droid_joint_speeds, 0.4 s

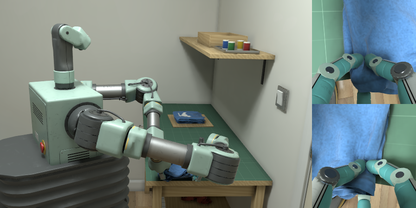R joints 75 43 -92 96 -92 54 -98, 525 -90 33, 8 63 -77, 61 -64 -46, 6, tips 0 -5 147, 6 8 148, -16 10 143. L joints 95 -16 -120 104 -147 119 79, 414 -31 34, 48 42 -77, 87 -16 46, 3, tips 0 9 148, 7 -5 149, -10 -6 149. Torso joints 307. Base. Camera -249 -1009 672, 51 81 -28, 85 -52 3

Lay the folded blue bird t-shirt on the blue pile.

[0.00, 0.01, 0.00, 0.01, 0.00, 0.00, 0.00, 0.91, 0.000, 0.000, 0.000, 0.000, 0.000, 0.000, 0.000, 0.000, 0.000, 0.00, -0.01, 0.00, -0.01, 0.00, 0.01, 0.00, 0.89, 0.000, 0.000, 0.000, 0.000, 0.000, 0.000, 0.000, 0.000, 0.000, 0.000, 0.000, 0.000, 0.000]
